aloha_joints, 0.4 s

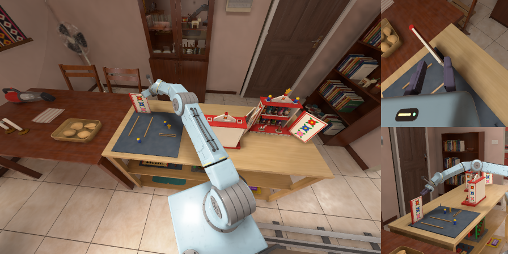R joints -3 70 16 43 30 23 115, 896 197 222, 71 47 -53, 54 -84 -2, 36. Torso joints 586. Base. Head -19 49. Camera 14 159 770, 62 -21 -76, -32 -95 0
[-0.058, 1.216, 0.287, 0.745, 0.520, 0.402, 2.009, 0.50, 0.586, 0.000, 0.000, 0.000, -0.331, 0.857]

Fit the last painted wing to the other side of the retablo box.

[-0.081, 1.280, 0.269, 0.666, 0.516, 0.417, 2.016, 0.50, 0.586, 0.000, 0.000, 0.000, -0.330, 0.857]
